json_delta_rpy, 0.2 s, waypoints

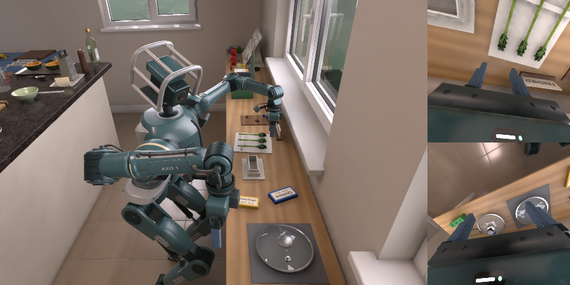R 339 -466 277, 0 0 -100, 0 100 0, 110. L 436 304 115, -1 -1 -100, -13 99 -1, 50. Base. Camera 453 -967 859, -20 82 -54, 97 22 -4

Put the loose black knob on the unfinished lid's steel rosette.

{"right": {"position": {"x": 0.0, "y": -0.1, "z": 0.0}, "rotation": {"roll": -0.1, "pitch": 0.0, "yaw": 0.0}}, "left": {"position": {"x": -5.1, "y": 55.1, "z": -1.1}, "rotation": {"roll": 0.4, "pitch": -0.3, "yaw": 0.7}}, "base": {"forward": 0.0, "left": -0.1, "turn_left": 0.0}}
